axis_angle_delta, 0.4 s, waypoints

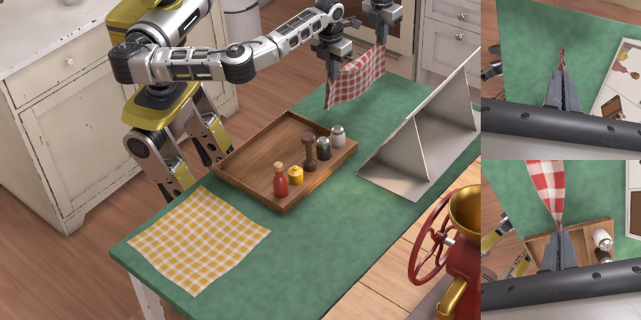R 495 92 180, 1 0 -100, 94 -34 1, 2. L 571 300 178, 0 0 -100, 94 -34 0, 2. Base. Camera 1083 -1394 1320, -40 63 -67, 89 43 -12

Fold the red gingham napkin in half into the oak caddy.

right position: -2.1 -8.2 0.8; rotation: -0.02 0.76 0.65 0.8; gripper: 0.2
left position: -2.4 -8.2 0.9; rotation: 0.46 0.39 0.79 0.3; gripper: 0.2
base: 0.0 0.0 0.0
